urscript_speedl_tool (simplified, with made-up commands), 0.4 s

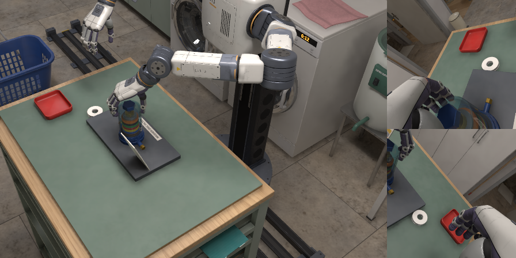R -285 906 1335, 0 100 0, -56 0 -83, 67, tips 15 6 124, 21 88 125, 4 88 125, -12 89 122, -28 91 109. L -169 961 1072, 0 100 -1, 100 0 -6, 66, tips 15 -7 125, 21 -89 126, 4 -88 125, -13 -83 121, -28 -85 109. Base. Camera 2024, 2 70 72, 100 -3 0

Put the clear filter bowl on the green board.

right: speedl(in_tool([0.000, 0.000, 0.000, 0.00, 0.00, 0.00]), a=5)
right: rq_move(75)
right: set_thumb([0.000, 0.000, 0.000])
right: set_index([0.000, 0.000, 0.000])
right: set_middle([0.000, 0.000, 0.000])
right: set_ring([0.000, 0.000, 0.000])
right: set_little([0.000, 0.000, 0.000])
left: speedl(in_tool([0.000, -0.003, 0.002, -0.02, -0.01, -1.60]), a=5)
left: rq_move(118)
left: set_thumb([0.000, 0.000, 0.000])
left: set_index([0.000, 0.000, 0.000])
left: set_middle([0.000, 0.000, 0.000])
left: set_ring([0.000, 0.000, 0.000])
left: set_little([0.000, 0.000, 0.000])
set_base([0.000, 0.000, 0.000])
